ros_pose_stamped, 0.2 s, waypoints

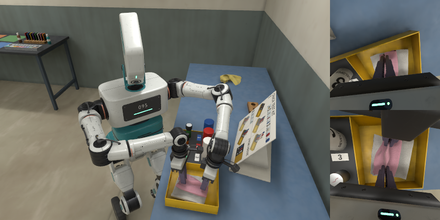R 456 49 31, 10 8 -99, 63 -77 0, 4. L 528 109 31, -12 -10 -99, 63 -77 0, 6. Base. Camera 1004 -342 888, -72 39 -57, 49 87 -1
right_pose: {position: {x: 0.4562, y: 0.0486, z: 0.0306}, orientation: {x: -0.940, y: -0.336, z: -0.058, w: 0.020}}
right_gripper: {position: 0.0044}
left_pose: {position: {x: 0.5283, y: 0.1089, z: 0.0308}, orientation: {x: 0.939, y: 0.335, z: -0.075, w: 0.025}}
left_gripper: {position: 0.0065}
base: {forward: 0.0000, left: 0.0000, turn_left: 0.000}

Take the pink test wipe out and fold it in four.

right_pose: {position: {x: 0.4562, y: 0.0486, z: 0.0366}, orientation: {x: -0.940, y: -0.336, z: -0.057, w: 0.020}}
right_gripper: {position: 0.0058}
left_pose: {position: {x: 0.5283, y: 0.1089, z: 0.0378}, orientation: {x: 0.939, y: 0.335, z: -0.075, w: 0.025}}
left_gripper: {position: 0.0072}
base: {forward: -0.0001, left: 0.0000, turn_left: 0.000}
